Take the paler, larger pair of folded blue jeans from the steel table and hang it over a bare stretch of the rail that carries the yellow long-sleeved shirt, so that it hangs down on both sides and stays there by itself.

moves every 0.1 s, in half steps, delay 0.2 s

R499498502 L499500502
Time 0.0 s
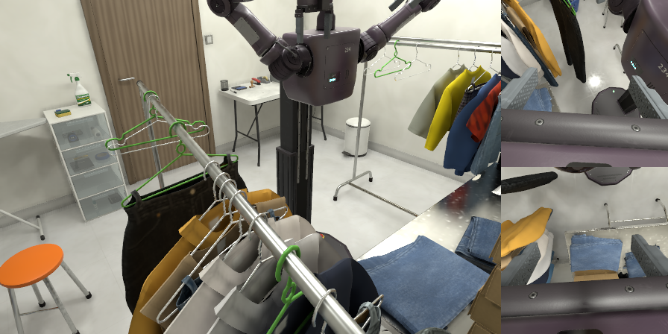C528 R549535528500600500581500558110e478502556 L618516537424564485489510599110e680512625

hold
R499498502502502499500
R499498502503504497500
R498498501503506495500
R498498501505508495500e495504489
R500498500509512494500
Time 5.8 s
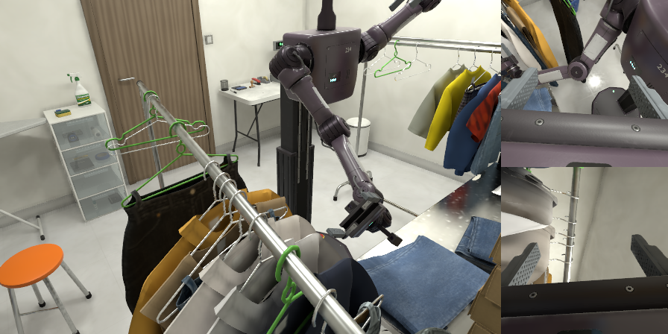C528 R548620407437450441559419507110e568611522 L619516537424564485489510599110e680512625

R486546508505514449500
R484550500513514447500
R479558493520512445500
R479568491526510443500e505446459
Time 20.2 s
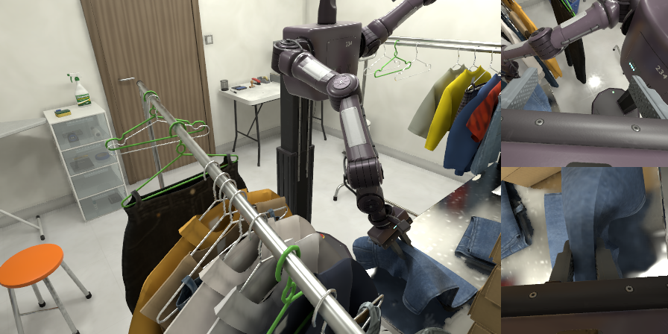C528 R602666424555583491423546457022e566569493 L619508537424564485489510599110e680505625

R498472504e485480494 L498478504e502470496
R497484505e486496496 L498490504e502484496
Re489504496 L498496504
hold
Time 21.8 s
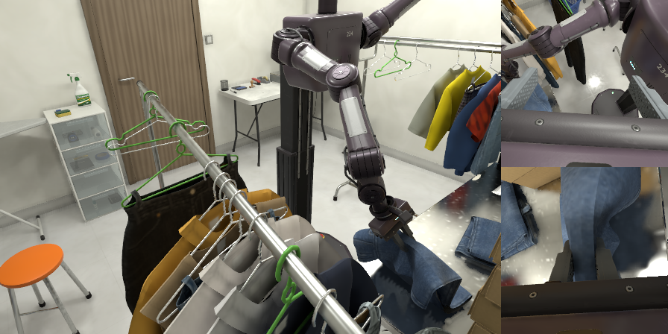C528 R601661424555583492423547457022e565561493 L619502537424564485489510599110e680497625

hold
R495478507500500503500
R491458508498500507500
R486438509498498510500
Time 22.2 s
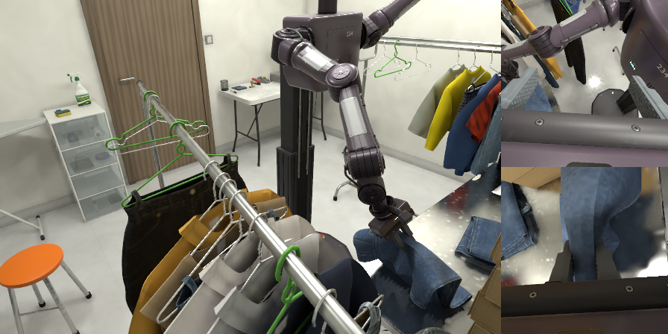C528 R601660424555583492423546457022e565561493 L619502537424564485489510599110e680497625

R480424511497498515500
R476406512495498519500
R472394513495498522500
R469390512495498522500
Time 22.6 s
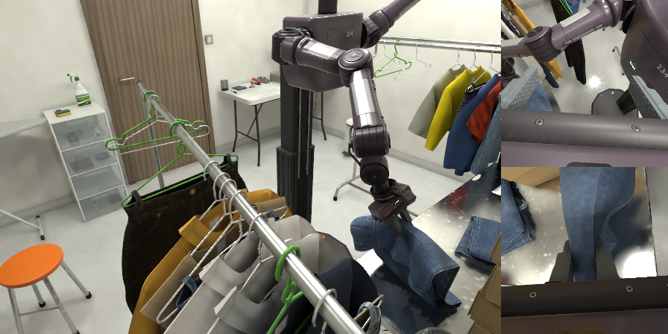C528 R598647425546588489419537455022e574552497 L619502537424564485489509599110e680497625

R467388514496498521500e526436528
R461390516498498520490e509416521
R457390517498498517500e497404518
R454392519500498513500e487408516
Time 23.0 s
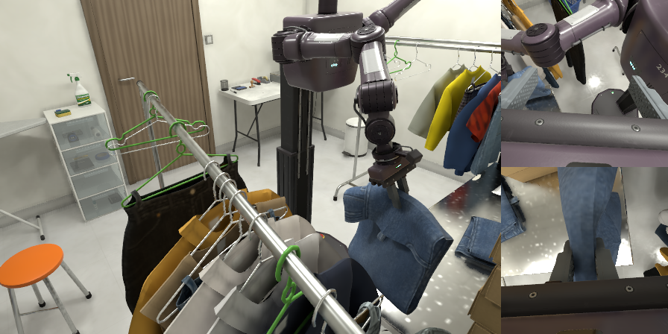C528 R592624427532594486415522452022e584538505 L619502537424564485489510599110e680498625

R451396522502496512500e477412513
R446398523502496512500e470410517
R446396523502498512500e468416521
R445398521500498510500e465424523
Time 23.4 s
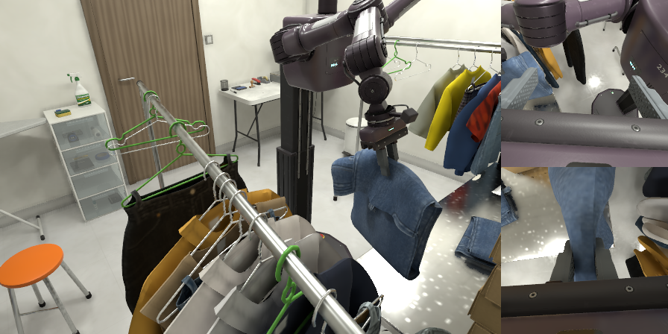C528 R582602431523596485414513450021e583517511 L619502537424564485489510599110e680497625

R444400523500496510500e462428526
R439402524500496510500e465438526
R435402525500498513500e465444526
R431406525500498513500e463448527
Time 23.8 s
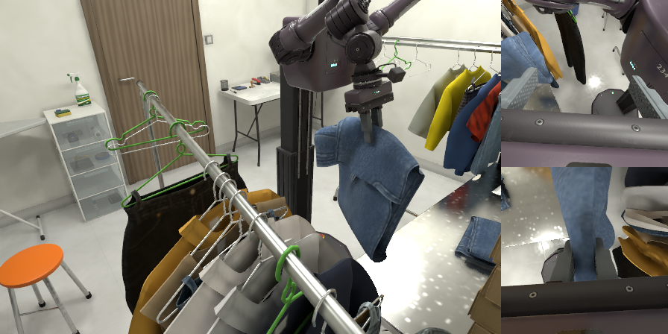C528 R570581435516598485415506448021e576499517 L619502537424564485489510599110e680498625

R431410525499496511500e466458525
R429412527499496511500e463458527
R428412525500496513500e465462526
R425414528500496513500e471472521
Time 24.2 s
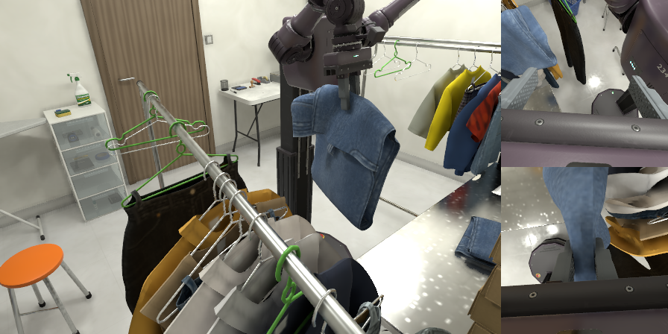C528 R555562440509598484416499446021e569488524 L619502537424564485489510599110e680497625

R422420530500498513500e477478519
R417428534500498513500e473476524
R411436539500498513500e471476528
R404446544500500513500e482486522
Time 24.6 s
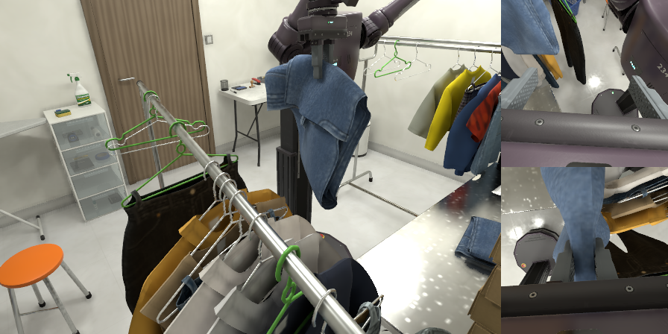C528 R538545445500599483417491444021e563480530 L618502537424564485489510599110e680497625

R403454545500502513500e491492515
R404458547500502513500e498496510 L499498506
R403462548500502513500e498498504
R404466553500504513500e500500503
